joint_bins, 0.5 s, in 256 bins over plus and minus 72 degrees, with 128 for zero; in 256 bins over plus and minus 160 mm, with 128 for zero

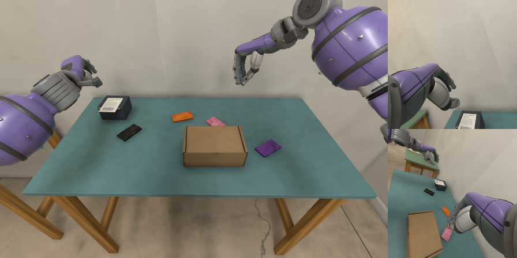R joints 82 33 -48 73 80 -77 -16, 582 -138 326, 2 9 -100, 67 73 8, 0, tips 15 42 123, 21 52 125, 4 49 125, -12 51 122. L joints 55 47 -41 88 0 -44 79, 666 333 295, 71 -3 -70, -65 -41 -64, 26, tips 15 -27 125, 21 -67 125, 4 -68 125, -13 -68 121. Torso joints 538. Base. Head 0 42. Camera 89 0 580, 74 0 -67, 0 -100 0

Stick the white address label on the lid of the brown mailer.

130 130 140 143 121 121 134 0 128 128 128 128 128 128 128 128 128 128 128 128 123 124 151 140 129 124 113 68 128 128 128 128 128 128 128 128 128 128 128 128 102 128 128 128 128 128
